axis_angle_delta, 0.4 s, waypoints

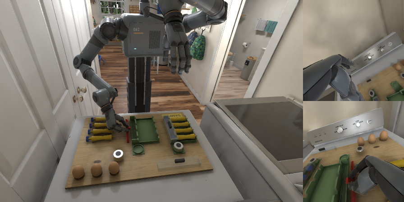R 483 -196 962, 13 74 -66, 89 -38 -25, 2, tips 15 32 124, 24 55 125, 6 45 63, -14 43 56. L 605 -37 1359, 0 0 -100, -100 0 0, 96, tips 17 13 122, 29 -106 123, 6 -107 125, -18 -107 121. Base. Camera 1093 -257 1546, -80 25 -55, 27 96 5

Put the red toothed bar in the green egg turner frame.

right position: 0.0 0.0 -0.8; rotation: -0.72 0.68 -0.13 0.1; gripper: 0.3; thumb: 0.0 -0.1 0.0; index: 0.0 0.1 0.0; middle: 0.0 0.0 0.0; ring: 0.0 -0.1 0.0
left position: 0.0 0.0 0.0
base: 0.0 0.0 0.0
